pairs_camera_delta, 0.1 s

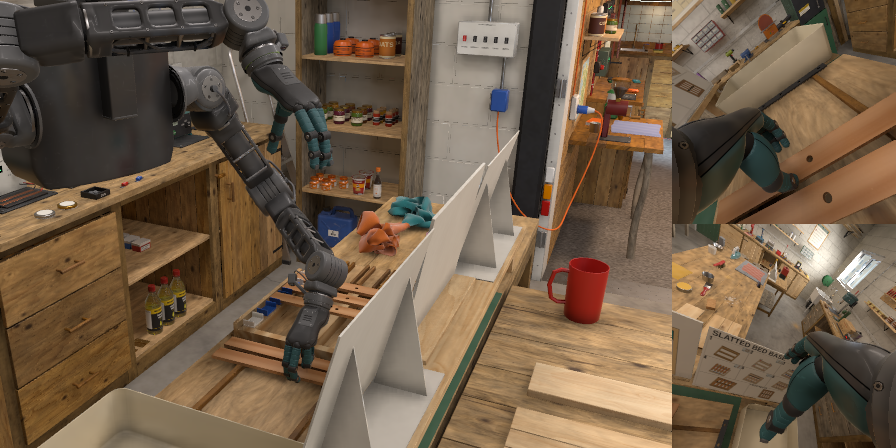R -60 -113 1074, -2 93 35, 76 24 -61, 96, tips 15 -12 123, 21 106 124, 4 106 125, -13 107 122. L -80 314 1466, -3 94 33, 37 -29 88, 42, tips 15 -18 125, 23 -75 125, 6 -76 125, -10 -41 66. Base. Camera 866, 2 -93 -35

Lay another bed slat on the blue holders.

R: position x=+0 y=+0 z=+0 | L: position x=+1 y=-3 z=+3 rotation rx=-0.3 ry=+0.0 rz=+0.2 grip=-3 thumb thumb_x=+0 thumb_y=-2 thumb_z=+0 index index_x=+0 index_y=+0 index_z=+0 middle middle_x=+0 middle_y=+0 middle_z=+0 ring ring_x=+0 ring_y=+0 ring_z=+0 | base forward=+0 left=+0 turn_left=+0.0
